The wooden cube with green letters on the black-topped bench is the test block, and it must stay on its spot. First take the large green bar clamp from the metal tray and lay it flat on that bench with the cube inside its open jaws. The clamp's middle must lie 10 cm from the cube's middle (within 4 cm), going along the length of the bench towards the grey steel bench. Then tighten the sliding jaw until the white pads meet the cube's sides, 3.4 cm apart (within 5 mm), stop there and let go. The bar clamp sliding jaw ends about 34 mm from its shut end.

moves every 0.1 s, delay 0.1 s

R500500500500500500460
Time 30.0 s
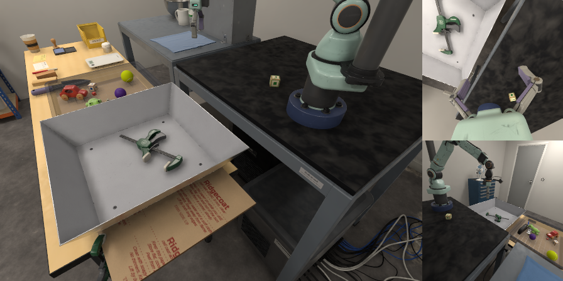C542 R487559449500600500519500598092e538477418

R497504494500501500460
R492510484500502501460
R486518471500503502460
R481525459501505502474
R477532451501506503500
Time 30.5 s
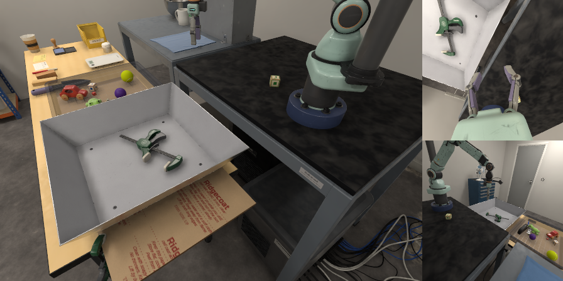C542 R483563442499600500522500598045e536478416

R475536447501506503500
R474538446501506503500
R474540446501506503500
R474541446501507503500
R474543447500507503500
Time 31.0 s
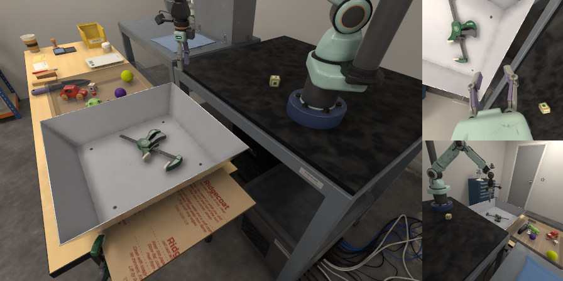C542 R473578421495600502530499595045e527485409

R475545449500507503500
R475547451501507504500
R476550453501507504500
R476552456501506503500
R477555460501506503500
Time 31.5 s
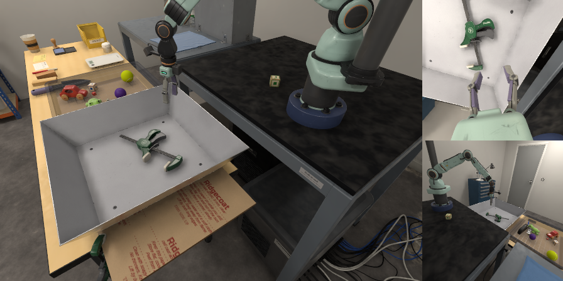C542 R463597402491600504539500592045e516500401

R478558464501506503500
R481559470501506503500
R484559478501506503500
R487553486
R491545493
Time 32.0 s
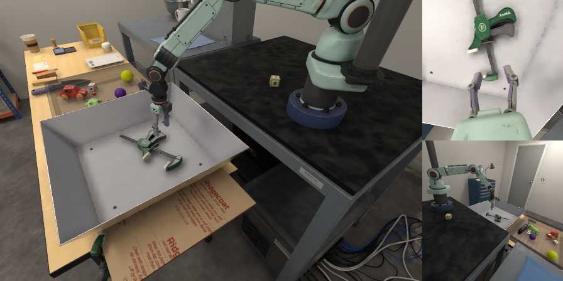C542 R455619390488599506546500589045e509522393

R494532497
R497518499
hold
hold
hold
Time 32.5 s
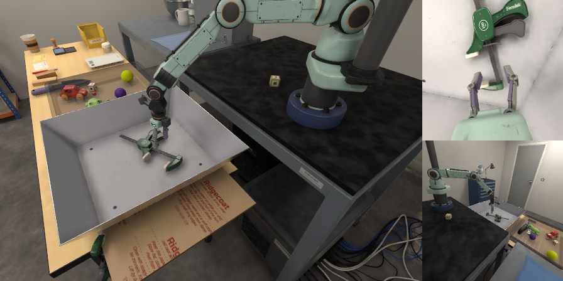C542 R453627389488599506547500588045e508531392

R500502500
R499512501
R497523502500501500500
R496532503
R495535504
R496531503
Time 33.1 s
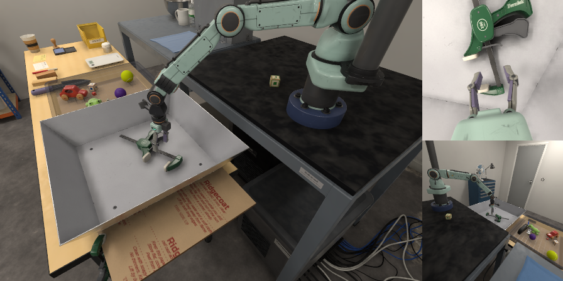C542 R452634390488599506547500588045e508541392

R497524502
R498515501500500501500
hold
hold
R500501500500500500460
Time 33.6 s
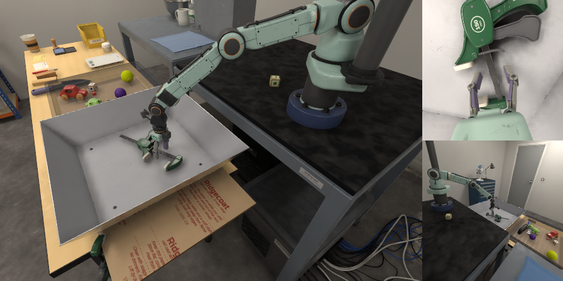C542 R452642391488599506547500588045e510549392

R500500500500500500460
R500500500500500500460
R500499500500500500460
hold
hold
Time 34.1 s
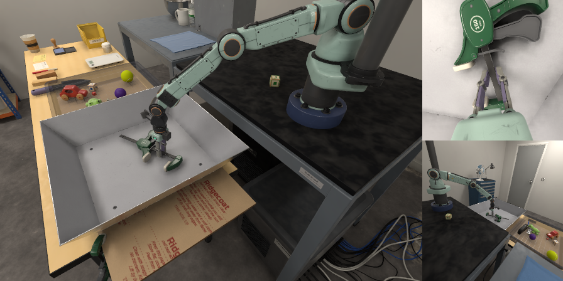C542 R452642391488599507547500588012e510549392

R501500499500501500500
R505500496500506500500
R510500492500513500500
R517500487500518500500
R521500484500520500500
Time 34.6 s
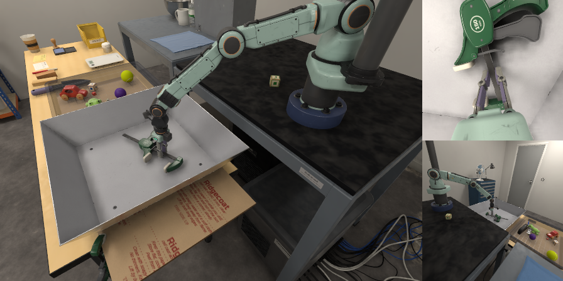C542 R454642389488599508556500583011e509547391

R521500484500521500500
R518500487500520500500
R512500491501515500500
hold
hold
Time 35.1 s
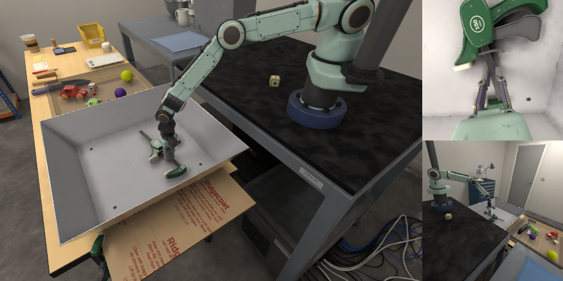C542 R460642384490599511574500567011e509543389

hold
R500500500500500500500
hold
R500500500500500500524
hold
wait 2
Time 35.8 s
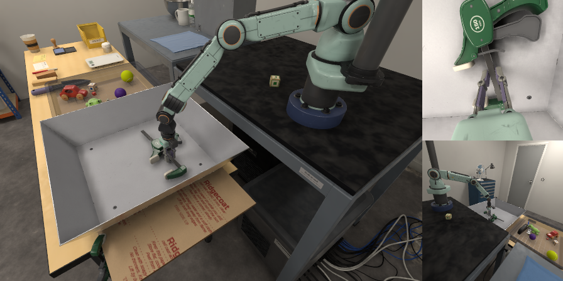C542 R460642384491599511575500566018e509543389

hold
hold
R500498500500500500504
R501487499
R502476498500498500520
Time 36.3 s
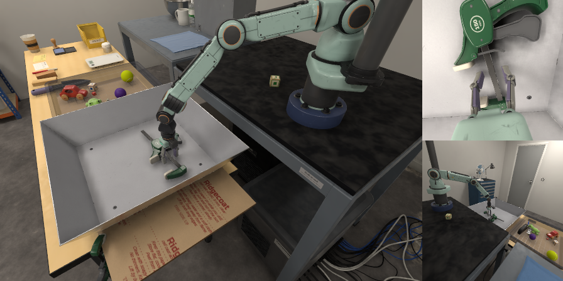C542 R460642384491599511575500566040e509543389

R502474499500491501500
R501478502501482501540
R499484507501471501532
R498486511501462501500
R496487516501457502500
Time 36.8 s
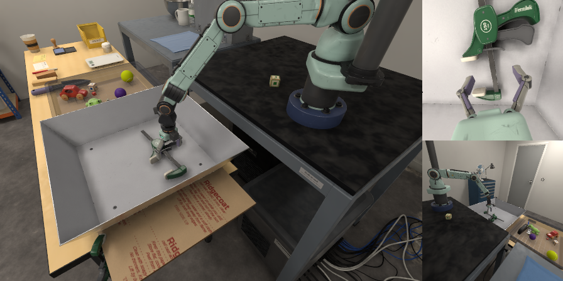C542 R461634384488599510564500577084e508532390

R495488521501454502500
R494490524501454503500
R494491526501453502500
R494493527500453503500
R494495527500453502500
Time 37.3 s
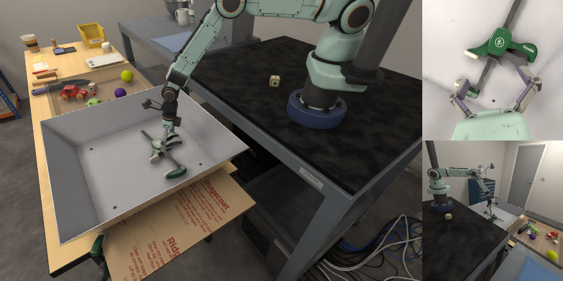C542 R459629393481598500501500600091e508525396

R494496527499453503500
R494498526499453503500
R495499524499453502500
R496502521499454502500
R497503516499459502500
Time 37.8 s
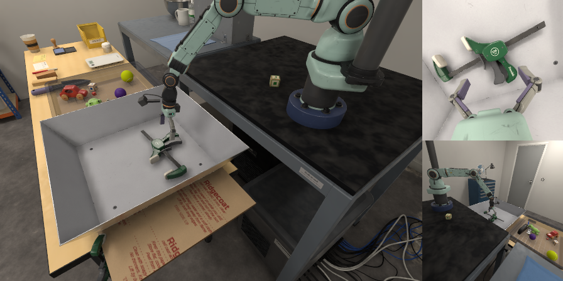C542 R456628403482598487441500581091e508528404

R498505511499466501500
R499504507499478501500
hold
hold
hold
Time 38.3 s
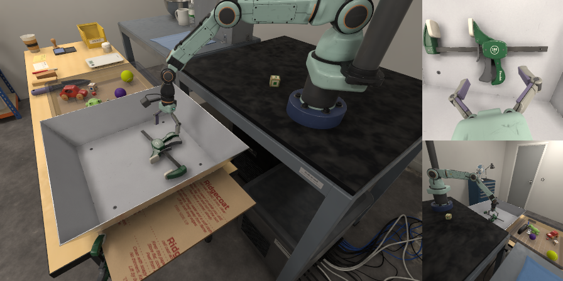C542 R456630407487597480416500554092e508534407

hold
R499510497
R499521495
R498531493
R498534493
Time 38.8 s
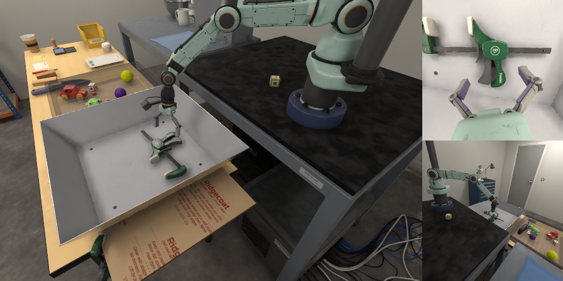C542 R456633406487597480416500554091e509536407

R497530494
R498523496
R498514497
R499507499
hold
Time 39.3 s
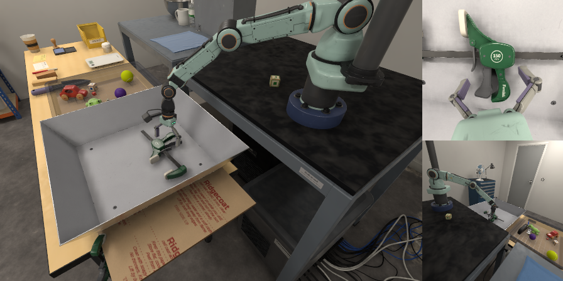C542 R455643404487597480416500554092e510549408

R500501500500500500460
R500500500500500500460
R500500500500500500460
R500500500500500500460
R500500500500500500460
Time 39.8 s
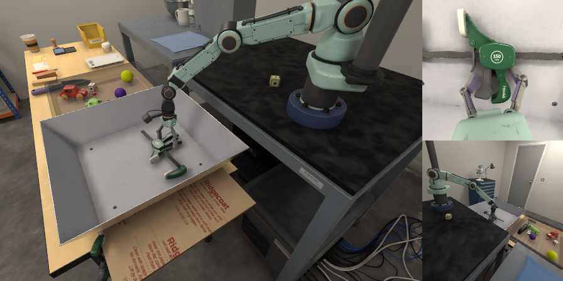C542 R455643404487597480416500554056e510550408

R501501500500500499490
R502503499500500499462
hold
R501500500
R502495499
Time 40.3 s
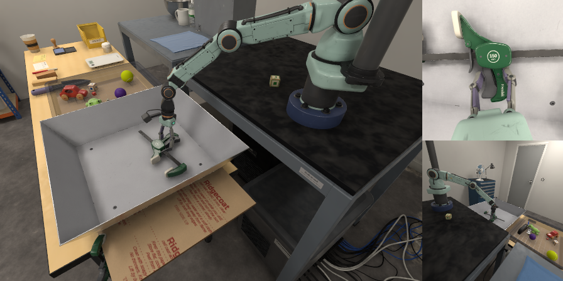C542 R454643404486597480416499554037e510549407

R503486499
R502472499
R503461500
R506456500
R508458500
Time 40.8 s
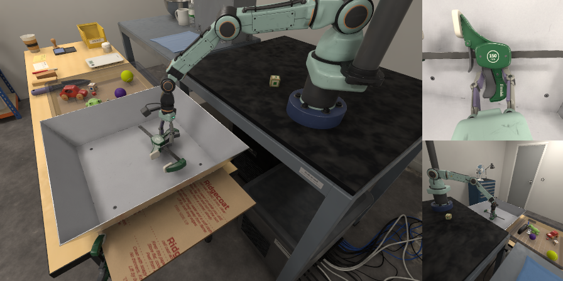C542 R455633404487597480416499554037e508537406

R506470500
R504483500
hold
hold
R500499500
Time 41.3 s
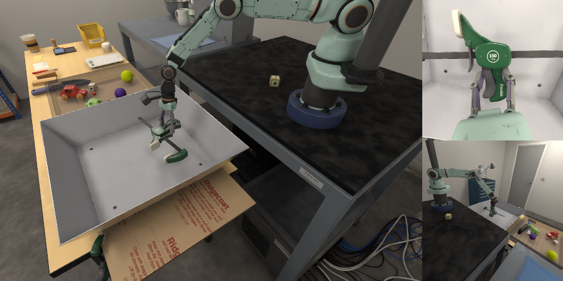C542 R457625404487597480416500554037e508528405

R500499500499500500500
hold
hold
R501487505
R502473512500499500500
R505458522500498500500
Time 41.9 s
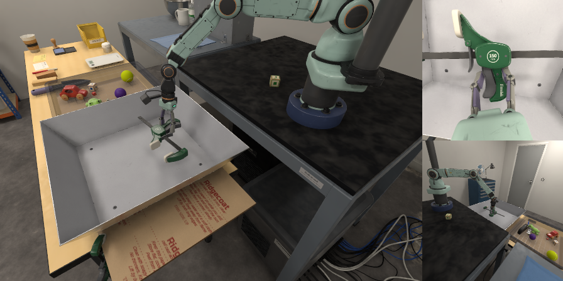C542 R457623405487597480416500554037e509525405

R509450531500497500500
R514447540499496500500
R520448547499496500500
R525453552499496501500
R530457554500497501500
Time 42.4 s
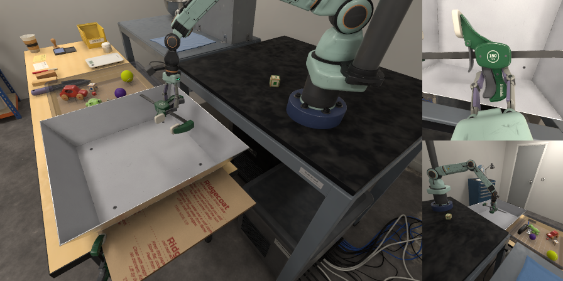C542 R463603421487597479413500549037e513509412

R535462555500497501500
R539466555500497500500
R544470554500496500500
R547473552500496500500
R551476550500496500500
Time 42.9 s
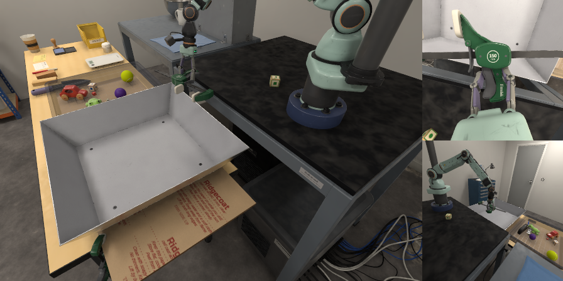C542 R479590442488597478411499545037e521498421

R554479548499497500500
R557482546499497500500
R559484543499497501500
R562486539500497501500
R565489536500496500500
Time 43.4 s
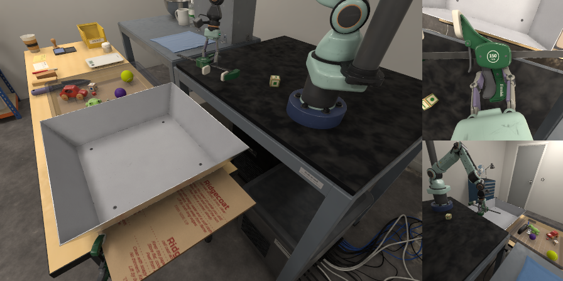C542 R501583460488597477409498541037e530492429

R568491532500496500500
R570493528
R571496523499497500500
R571499519499497500500
R567502515500497500500
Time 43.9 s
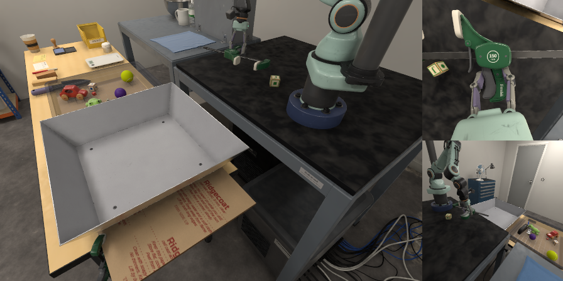C542 R526580470489597477407498537037e537489435

R561504511500497500500e512505517
R550506508
R539506506499498500500
R524505503
R513502501
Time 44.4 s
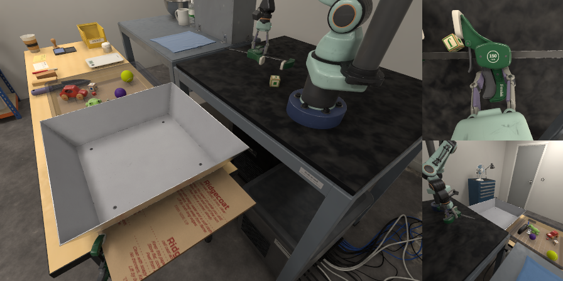C542 R547582474489597476406498533037e542490441

hold
R502499500500500500500
hold
hold
R502507502501500500500
R503515503502501500500
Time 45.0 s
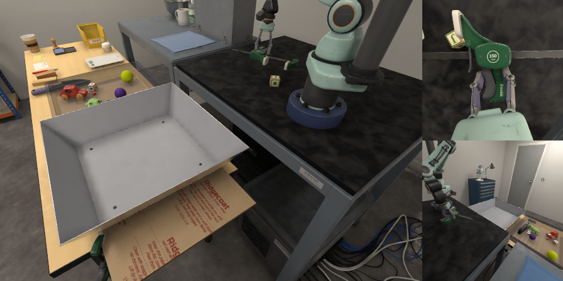C542 R549583474489596476406498533037e542491442

R504523503503501499500
R503527502503502499500
R502529501
R501529500
R501527500
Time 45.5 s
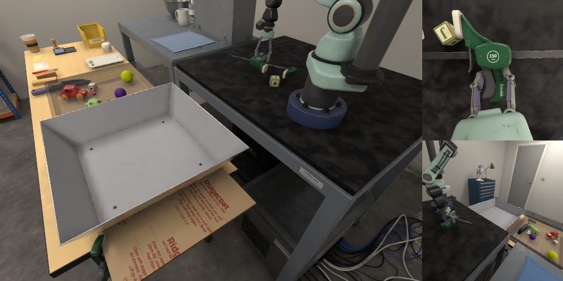C542 R550592475490597480406497535037e540497446

R500523500
R500518500
R500513500500500500521
R500508501
hold
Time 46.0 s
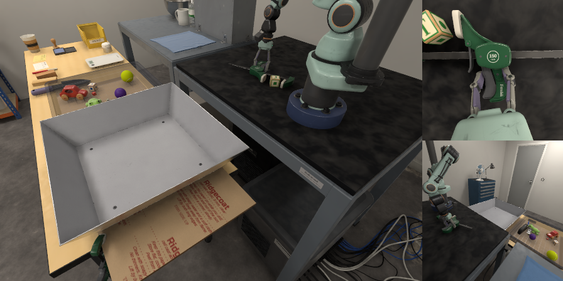C542 R550600475489597480406497535037e539503448

R500501500
hold
hold
R501500501500501500506
R502500504500504499500
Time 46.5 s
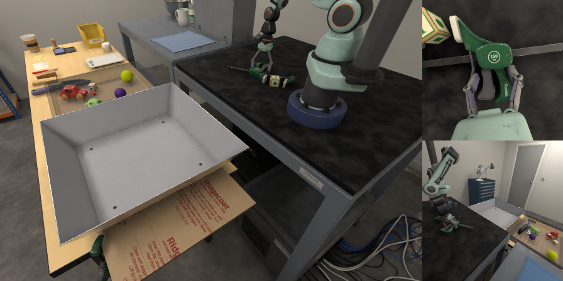C542 R550601475489597480406497535058e539503449

R504501509499508499510
R505501514498513499500
R506502516498515499500
R505501513498512499500
R504501507499507499500
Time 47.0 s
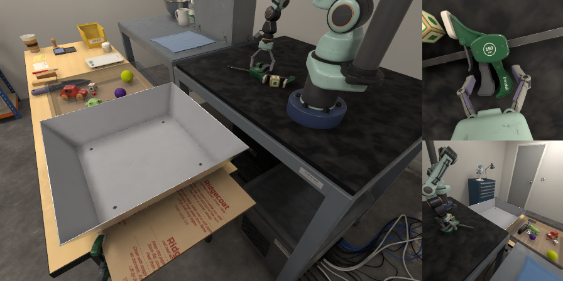C542 R552601479488597480412499547073e543504452

R501500503
hold
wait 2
R500499500500500500470
R500498500500500500461
hold
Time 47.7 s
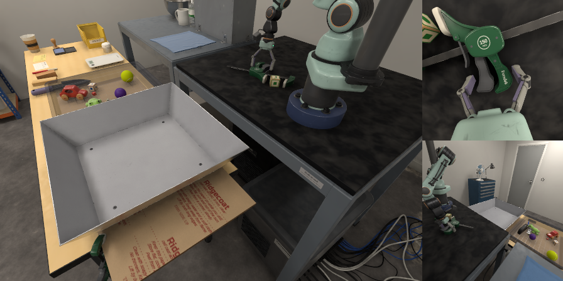C542 R553601480488597480414500550073e543504453

hold
hold
hold
hold
R501502499500500500516
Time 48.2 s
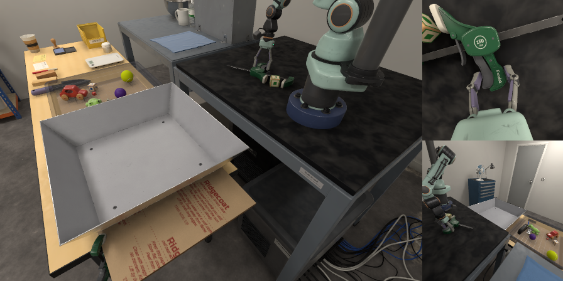C542 R552600480488597480414499550047e544504452

R503503498499501500500
R505504496499501500523
hold
hold
hold
R500500500500500499474
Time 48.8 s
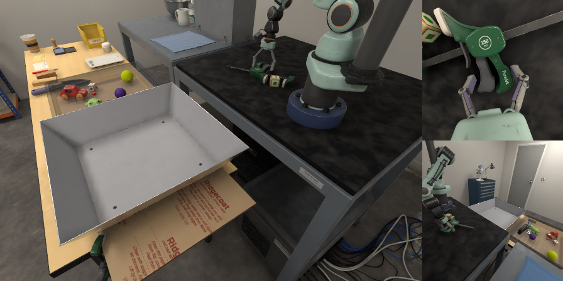C542 R554601480487597479414500551070e544504453

R500499500
R500498500500500500464
hold
hold
hold
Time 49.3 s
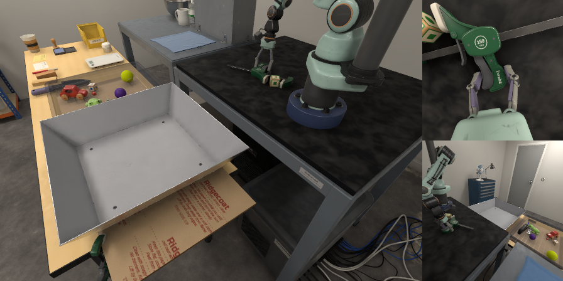C542 R554601480487597479414500551047e544504452

R501501499500500500516
R502502499
R503503498500500500523
R502502499
hold
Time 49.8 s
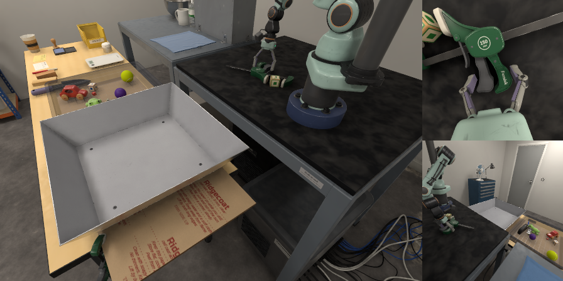C542 R554601479487597480414500551070e544504453

hold
R500500500500500500474
R500499500
R500498500500500500464
hold
hold
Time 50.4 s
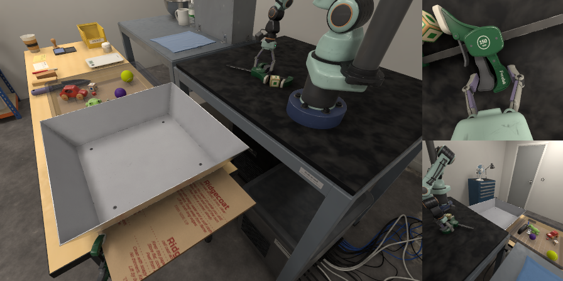C542 R554601479487597480414499551047e544503453

hold
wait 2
R501502499500497499516
R502503498500495499523
hold
R502502499500497500500
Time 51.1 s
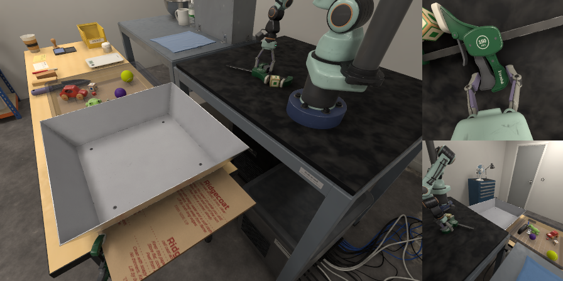C542 R555601479488597479412500548068e543504452

R501500500
R501500500500500500474
R500499500500500500500
R500498500500500500464
hold
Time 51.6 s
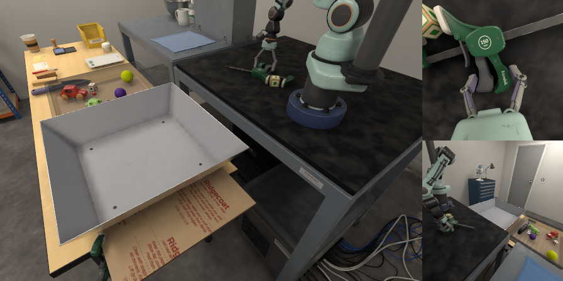C542 R555601479488597479412500548060e544504453

hold
hold
R500500500500500500516
R501501499
R502502499500500500523
R502502499
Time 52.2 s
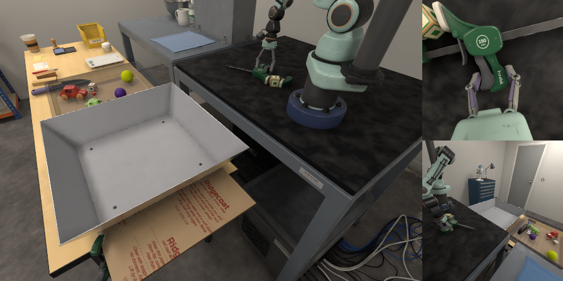C542 R555601479488597479412500548058e544504452

hold
hold
R501500500500500500474
R500499500
R500498500500500500464
hold
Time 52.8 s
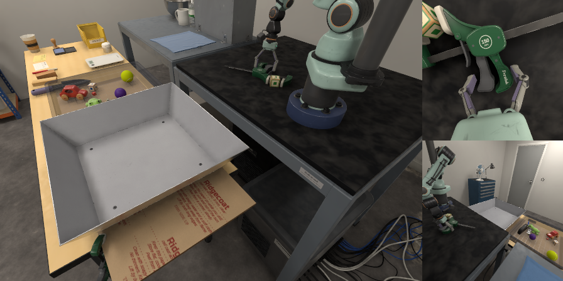C542 R556601478488597479412499548065e544504453

hold
hold
R500501499499500499516
R501502499
R502502498500499500523
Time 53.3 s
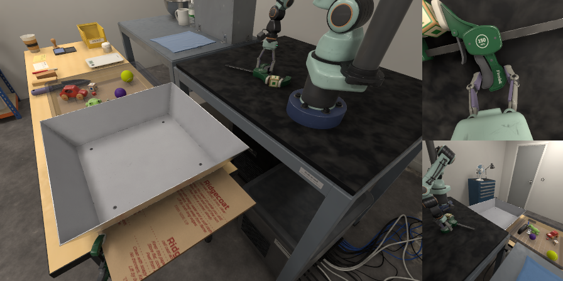C542 R556601478489597479412500548053e544504452

R502502499500499500500
hold
hold
R500500500500500500474
R500499500
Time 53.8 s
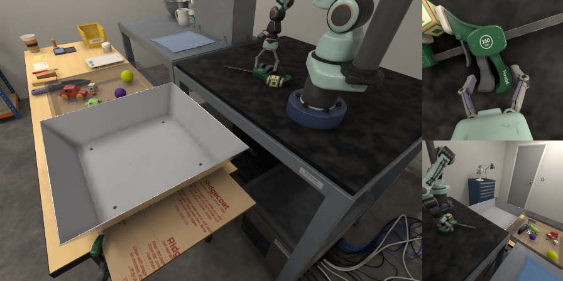C542 R556601478489597479412500547070e544504453

R500498500500500500464
hold
hold
hold
R501501499500500500515
R503502498
